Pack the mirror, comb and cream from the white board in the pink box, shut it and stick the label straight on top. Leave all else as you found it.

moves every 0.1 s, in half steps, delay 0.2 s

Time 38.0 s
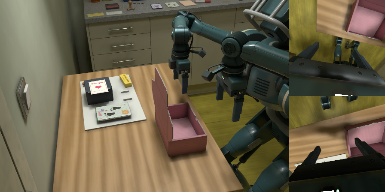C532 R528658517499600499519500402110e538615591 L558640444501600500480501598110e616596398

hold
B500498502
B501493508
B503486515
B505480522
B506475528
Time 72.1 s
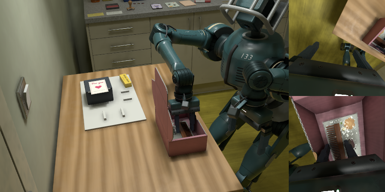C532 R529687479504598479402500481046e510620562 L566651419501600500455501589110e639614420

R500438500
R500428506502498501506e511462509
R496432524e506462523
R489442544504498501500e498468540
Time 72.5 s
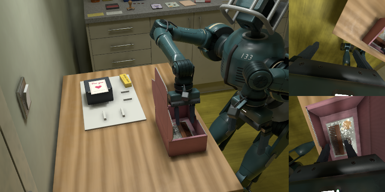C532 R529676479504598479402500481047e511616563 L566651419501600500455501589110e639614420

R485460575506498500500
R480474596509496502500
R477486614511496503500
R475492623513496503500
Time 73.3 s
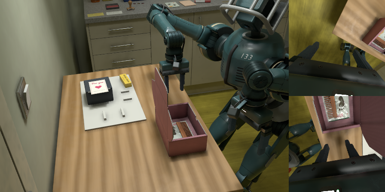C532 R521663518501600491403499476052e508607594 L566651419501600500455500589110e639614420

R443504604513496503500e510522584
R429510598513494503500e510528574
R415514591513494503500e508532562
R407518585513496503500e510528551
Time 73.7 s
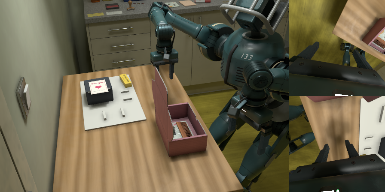C532 R511663542499600500404499472052e509610615 L566651419501600500455500589110e639614420

R404520582513496503500e509526541
R402518582514496505500e507524535
R403518584514494505500e505524528
R404518582514494505500e506518521
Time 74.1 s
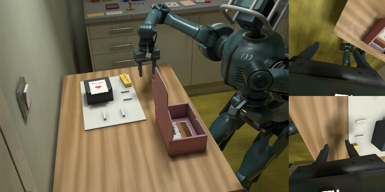C532 R491666560497600509405500469052e511617627 L566651419501600500455500589110e639614420

R412516573511496503500e504514514
R425512562509498504500e503510510
R446510546507498504500
R464508528505498503500
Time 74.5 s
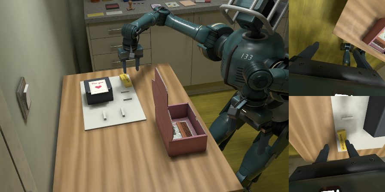C532 R472669577494598516406500466052e513621632 L566651419501600500455500589110e639614420

R483504513
hold
R498500501
hold
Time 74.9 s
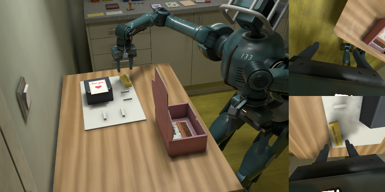C532 R465671582493598519406500465052e513622632 L566651419501600500455501589110e639614420

hold
R502508499
R501518498
R499532498
R500542500
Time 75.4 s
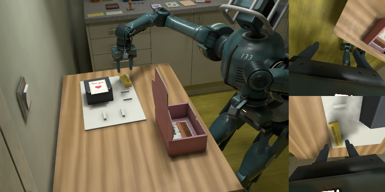C532 R465672582493598519406500465052e513622632 L566651419501600500455501589110e639614420

R499546502
R499544502
R501538502
R501530502
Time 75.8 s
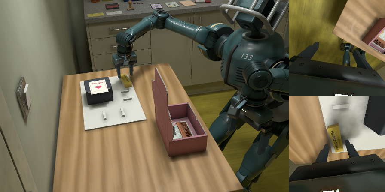C532 R465681582493598519406500465052e512625633 L566651419501600500455501589110e639614420

R499520502
R498512501
R500506500
hold
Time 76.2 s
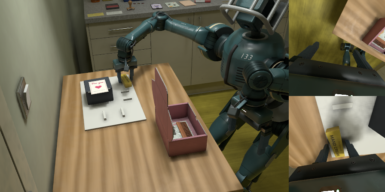C532 R465687583493598519406500465052e512628633 L566651419501600500455501589110e639614420

hold
R500498500500500500496
hold
hold
R500500500500500500496
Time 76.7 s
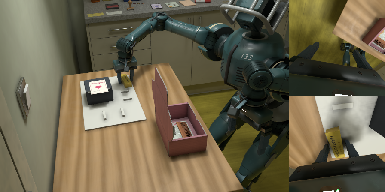C532 R465687583493598519406500465052e511628633 L566651419501600500455501589110e639614420

hold
R500500500500500500496
hold
R500500500500500500496
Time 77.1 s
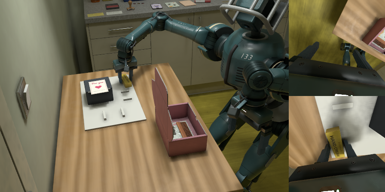C532 R465687583493598519406500465044e511628633 L566651419501600500455501589110e639614420

hold
R500500500500500500496
hold
R500500500500500500496
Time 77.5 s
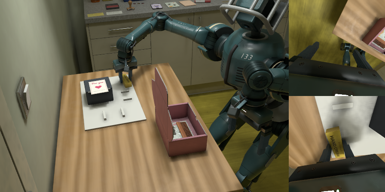C532 R465687583493598519406500465036e511628633 L566651419501600500455501589110e639614420

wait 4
R500496500
R500488500
R503474495
R511462489
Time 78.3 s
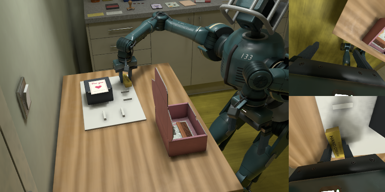C532 R465686583493598519406500465033e512628633 L566651419501600500455501589110e639614420

R529454476501502502500e502474493
R545452461
R565458443500504500500
R581466432500504500500
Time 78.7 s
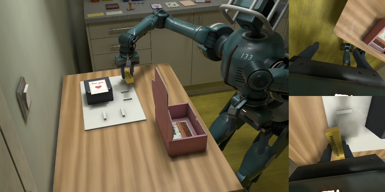C532 R469678579492598519406499466033e512624633 L566650419501600500455501589110e639614420

R589470424501504502500
R593472421499506502500e489466453
R593474421e491460444
R593474421498504501500
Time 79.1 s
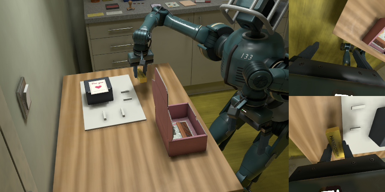C532 R487670564491598520405498468033e510619627 L566651419501600500455501589110e639614420

R590476420499506502500
R585476417
R575482409498504501500e501462404
R560488401498506501500
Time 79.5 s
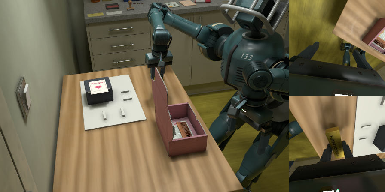C532 R507665547490598520404496472033e509611613 L566651419501600500455501589110e639614420

R543496391499506502500
R531502384499504502500
R523506380499504502500
R520506376497504503500e530502382
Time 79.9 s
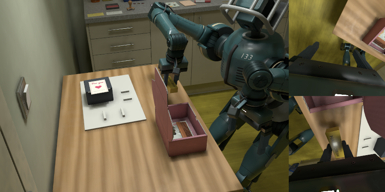C532 R519663525489597520403494476033e509604590 L566651419501600500455501589110e639614420

R520506376497504503500e540508386
R519506379e546516388
R516506392499502502500
R512506408499504502500
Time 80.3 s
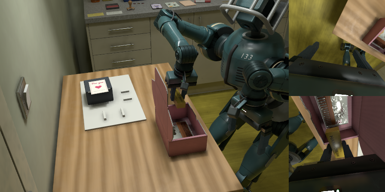C532 R524664498489597519402493479033e516605564 L566651419501600500455501589110e639614420

R509504433
R504502460
R499500482499500502500
hold
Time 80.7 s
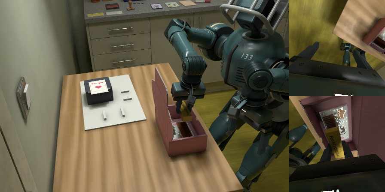C532 R528665480488597519402492481033e526610545 L566651419501600500455501589110e639614420

hold
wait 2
R492500500
R483502498
R473506499
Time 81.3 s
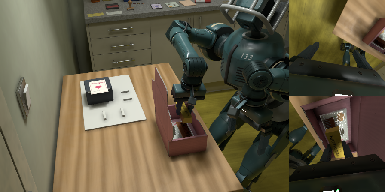C532 R528665479488597519402491481033e528611543 L566651419501600500455501589110e639614420

R467514501
R471528500
R481542499
R492556500
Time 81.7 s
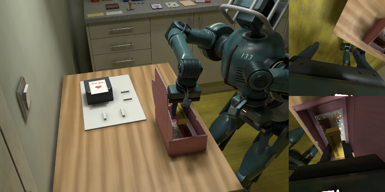C532 R522667479488597519402491481033e527612543 L566651419501600500455501589110e639614420

R498562501
R500554500
R500542500
R500526500
